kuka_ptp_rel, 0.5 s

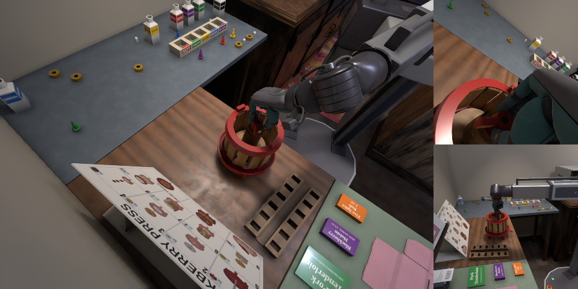R joints 34 88 189 -37 -86 88, 563 -478 196, 0 0 -100, -49 -87 0, 22, tips 13 26 122, 22 62 123, 4 64 123, -7 29 64, -17 31 57. Torso joints 717. Base. Camera 951 -508 641, -53 -9 -85, -33 94 10

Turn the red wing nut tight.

PTP_REL {A1 0.00, A2 1.00, A3 0.8, A4 0.03, A5 -0.81, A6 -0.60}
GRIP(33.0)
SET_thumb({thumb_x 0.8, thumb_y -7.5, thumb_z -0.9})
SET_index({index_x 0.5, index_y 9.8, index_z 0.3})
SET_middle({middle_x -0.5, middle_y 8.8, middle_z -0.2})
SET_ring({ring_x -0.1, ring_y -0.1, ring_z 2.0})
SET_little({little_x -0.4, little_y -0.1, little_z 1.1})
